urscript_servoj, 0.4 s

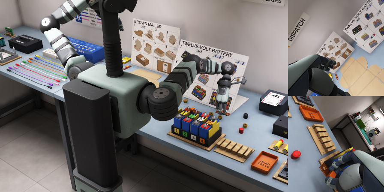R joints 101 -13 -8 45 63 -96 106, 512 -227 94, 0 0 -100, -96 -29 0, 13, tips 13 25 104, 20 49 105, 5 52 105, -8 34 50. L joints 170 60 50 103 84 -19 -53, 434 359 400, 0 0 -100, -100 0 0, 81, tips 13 10 103, 18 -89 104, 3 -89 105, -11 -90 102. Torso joints 739. Base. Camera -886 -959 1087, 65 57 -50, 63 -77 -6
servoj([1.7576, -0.2322, -0.1469, 0.7820, 1.1031, -1.6728, 1.8545]) # right
rq_move(214) # right
set_thumb([0.013, 0.025, 0.104]) # right
set_index([0.020, 0.049, 0.105]) # right
set_middle([0.005, 0.052, 0.105]) # right
set_ring([-0.008, 0.034, 0.050]) # right
servoj([2.9690, 1.0432, 0.8783, 1.8003, 1.4742, -0.3380, -0.9244]) # left
rq_move(0) # left
set_thumb([0.013, 0.010, 0.103]) # left
set_index([0.018, -0.089, 0.104]) # left
set_middle([0.003, -0.089, 0.105]) # left
set_ring([-0.011, -0.090, 0.102]) # left
set_torso([0.739])
set_base([0.000, 0.000, 0.0000])

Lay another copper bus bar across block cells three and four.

servoj([2.0713, 0.0002, 0.3607, 1.2290, 1.3603, -1.3874, 2.0687]) # right
rq_move(255) # right
set_thumb([0.014, 0.033, 0.101]) # right
set_index([0.019, 0.045, 0.104]) # right
set_middle([0.005, 0.047, 0.103]) # right
set_ring([-0.008, 0.035, 0.047]) # right
servoj([2.9654, 1.0438, 0.8785, 1.8061, 1.4705, -0.3348, -0.9186]) # left
set_torso([0.741])
set_base([0.000, 0.000, -0.0002])
